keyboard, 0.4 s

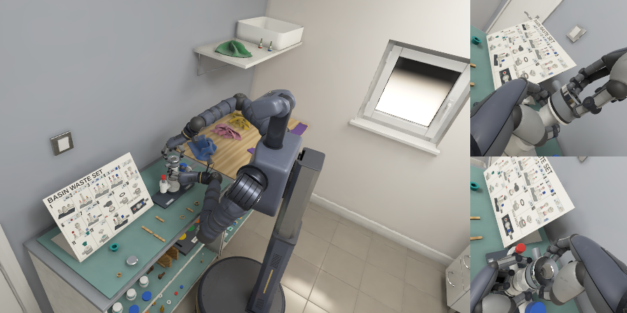R -182 886 1188, 0 100 0, -98 0 -20, 49, tips 12 15 124, 24 79 125, 6 80 125, -10 42 56, -22 42 51. L -178 945 1185, -73 9 67, 68 0 74, 35, tips 14 -23 124, 24 -73 126, 6 -74 125, -10 -43 56, -22 -42 51. Base. Camera 1131, 8 57 82, 99 -14 0

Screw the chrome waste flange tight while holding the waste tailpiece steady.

R> e3 x15 thumb 1 1 0 L> w1 e1 x15
